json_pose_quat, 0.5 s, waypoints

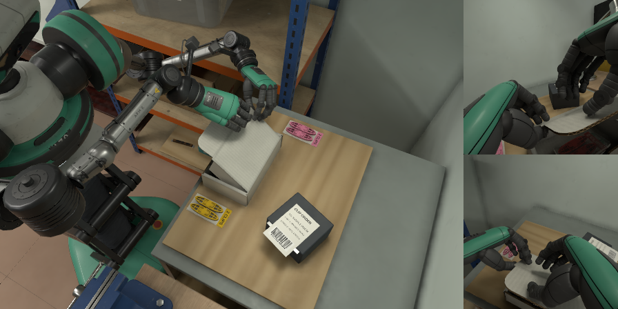R 404 306 191, 0 47 -88, 99 11 6, 32, tips 18 26 124, 21 72 125, 4 73 125, -12 73 122, -28 75 109. L 442 351 146, 29 -64 -71, -89 10 -45, 3, tips 10 -33 124, 21 -49 123, 3 -53 126, -12 -52 121, -28 -50 109. Base. Camera 721 -195 888, -30 46 -83, 85 52 -3
{"right": {"position": [0.404, 0.306, 0.191], "rotation": [0.160, -0.641, -0.729, -0.181], "gripper": 0.032, "thumb": [0.018, 0.026, 0.124], "index": [0.021, 0.072, 0.125], "middle": [0.004, 0.073, 0.125], "ring": [-0.012, 0.073, 0.122], "little": [-0.028, 0.075, 0.109]}, "left": {"position": [0.442, 0.351, 0.146], "rotation": [0.086, 0.561, -0.735, 0.371], "gripper": 0.003, "thumb": [0.010, -0.033, 0.124], "index": [0.021, -0.049, 0.123], "middle": [0.003, -0.053, 0.126], "ring": [-0.012, -0.052, 0.121], "little": [-0.028, -0.050, 0.109]}, "base": [0.000, 0.000, 0.000]}

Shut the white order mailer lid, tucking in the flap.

{"right": {"position": [0.407, 0.306, 0.166], "rotation": [0.063, -0.605, -0.741, -0.283], "gripper": 0.041, "thumb": [0.012, 0.016, 0.124], "ring": [-0.013, 0.073, 0.122], "little": [-0.028, 0.074, 0.109]}, "left": {"position": [0.444, 0.351, 0.146], "rotation": [0.091, 0.563, -0.735, 0.367], "gripper": 0.000, "thumb": [0.015, -0.057, 0.115], "index": [0.020, -0.044, 0.120], "middle": [0.005, -0.042, 0.121], "ring": [-0.012, -0.047, 0.118]}}
